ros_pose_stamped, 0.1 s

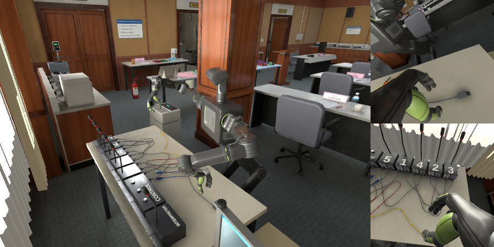R 382 -340 1079, -34 36 -87, 93 0 -37, 44, tips 15 17 124, 24 76 125, 7 77 125, -10 41 66, -21 39 60. L 318 414 897, -10 13 -99, 84 54 -1, 44, tips 15 -18 124, 24 -77 126, 6 -76 125, -10 -40 66, -21 -39 60. Base. Camera 709 1196 1642, -31 -86 -40, -94 34 0
right_pose: {position: {x: 0.3825, y: -0.3400, z: 1.0793}, orientation: {x: -0.709, y: -0.657, z: 0.002, w: 0.257}}
right_gripper: {position: 0.0443}
right_thumb: {thumb_x: 0.0150, thumb_y: 0.0172, thumb_z: 0.1242}
right_index: {index_x: 0.0235, index_y: 0.0764, index_z: 0.1255}
right_middle: {middle_x: 0.0065, middle_y: 0.0767, middle_z: 0.1252}
right_ring: {ring_x: -0.0095, ring_y: 0.0406, ring_z: 0.0659}
right_little: {little_x: -0.0213, little_y: 0.0393, little_z: 0.0595}
left_pose: {position: {x: 0.3181, y: 0.4141, z: 0.8972}, orientation: {x: -0.476, y: -0.876, z: -0.033, w: 0.074}}
left_gripper: {position: 0.0438}
left_thumb: {thumb_x: 0.0149, thumb_y: -0.0176, thumb_z: 0.1244}
left_index: {index_x: 0.0238, index_y: -0.0767, index_z: 0.1256}
left_middle: {middle_x: 0.0061, middle_y: -0.0762, middle_z: 0.1252}
left_ring: {ring_x: -0.0097, ring_y: -0.0402, ring_z: 0.0661}
left_little: {little_x: -0.0208, little_y: -0.0388, little_z: 0.0596}
base: {forward: 0.0000, left: 0.0000, turn_left: 0.000}

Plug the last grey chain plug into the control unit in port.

right_pose: {position: {x: 0.3827, y: -0.3401, z: 1.0786}, orientation: {x: -0.709, y: -0.657, z: 0.002, w: 0.257}}
right_gripper: {position: 0.0448}
right_thumb: {thumb_x: 0.0150, thumb_y: 0.0166, thumb_z: 0.1239}
right_middle: {middle_x: 0.0061, middle_y: 0.0772, middle_z: 0.1251}
right_ring: {ring_x: -0.0095, ring_y: 0.0406, ring_z: 0.0661}
right_little: {little_x: -0.0211, little_y: 0.0393, little_z: 0.0595}
left_pose: {position: {x: 0.2966, y: 0.4435, z: 0.8677}, orientation: {x: -0.478, y: -0.874, z: -0.035, w: 0.075}}
left_gripper: {position: 0.0437}
left_thumb: {thumb_x: 0.0150, thumb_y: -0.0175, thumb_z: 0.1244}
left_index: {index_x: 0.0237, index_y: -0.0766, index_z: 0.1256}
left_middle: {middle_x: 0.0063, middle_y: -0.0759, middle_z: 0.1253}
left_ring: {ring_x: -0.0097, ring_y: -0.0403, ring_z: 0.0664}
left_little: {little_x: -0.0205, little_y: -0.0388, little_z: 0.0596}
